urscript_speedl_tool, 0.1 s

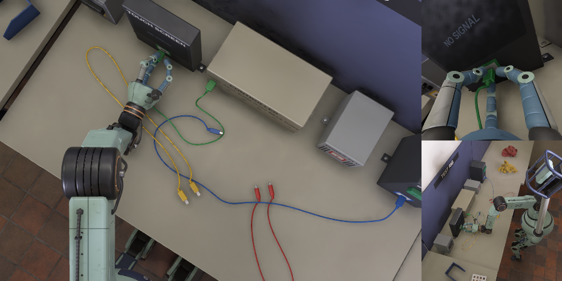R -140 1133 357, 41 7 91, 39 89 -24, 20, tips 0 -18 146, 15 9 146, -18 9 147. Base. Camera 1184, 0 99 11, 100 0 0

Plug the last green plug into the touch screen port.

speedl(in_tool([-0.016, -0.002, -0.013, -0.23, 0.15, -0.11]), a=5)
rq_move(220)
set_thumb([0.000, 0.000, 0.000])
set_index([0.000, 0.000, 0.000])
set_middle([0.000, 0.000, 0.000])
set_base([0.000, 0.000, 0.00])
